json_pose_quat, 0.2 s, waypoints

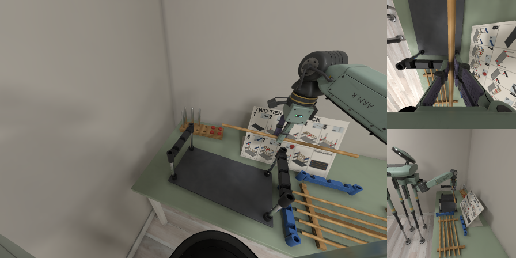R 680 -154 292, 0 -1 -100, 100 -5 0, 10. Base. Camera 236 29 624, 72 26 -64, 34 -94 0
{"arm": {"position": [0.680, -0.154, 0.292], "rotation": [0.003, 0.724, 0.690, -0.002], "gripper": 0.010}, "base": [0.000, 0.000, 0.000]}

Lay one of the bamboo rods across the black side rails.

{"arm": {"position": [0.682, -0.018, 0.257], "rotation": [-0.001, 0.706, 0.708, -0.001], "gripper": 0.000}}
